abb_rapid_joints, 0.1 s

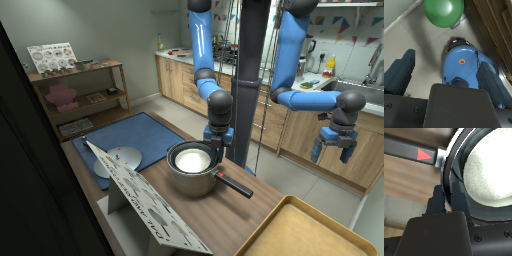R joints -35 31 72 1 -103 23, 520 94 147, -1 1 -100, 21 -98 -1, 14. L joints 46 -4 118 0 -110 -20, 310 452 131, 5 5 -100, 44 -90 -2, 94. Torso joints 801. Base. Camera 1031 291 620, -73 -43 -54, -50 87 -2
T_ROB_R: MoveAbsJ [-34.9,31.2,72.0,0.7,-103.0,23.0], vmax, fine, tool0;
T_ROB_R: g_MoveTo 14.0;
T_ROB_L: MoveAbsJ [45.8,-4.5,118.0,0.0,-109.6,-19.8], vmax, fine, tool0;
T_ROB_L: g_MoveTo 94.0;
Set_torso [801.2];
Set_base [0.0,0.0,0.0];

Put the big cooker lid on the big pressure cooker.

T_ROB_R: MoveAbsJ [-34.6,31.1,72.8,0.7,-103.8,22.6], vmax, fine, tool0;
T_ROB_R: g_MoveTo 22.0;
Set_base [0.2,-0.1,0.0];
